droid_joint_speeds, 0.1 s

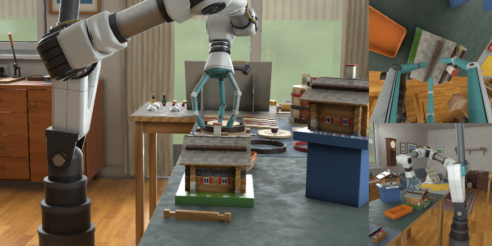R joints 123 17 -108 102 -72 99 1, 435 -58 165, -2 -40 -92, -22 -89 39, 51, tips 0 -16 199, 34 20 199, -34 20 199. Torso joints 253. Base. Camera 432 -1606 425, -5 99 -16, 100 6 1

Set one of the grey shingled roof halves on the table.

[-0.04, -0.04, -0.02, -0.02, -0.05, 0.04, -0.23, 0.71, 0.000, 0.000, 0.000, 0.000, 0.000, 0.000, 0.000, 0.000, 0.000, 0.000, 0.000, 0.000, 0.00]
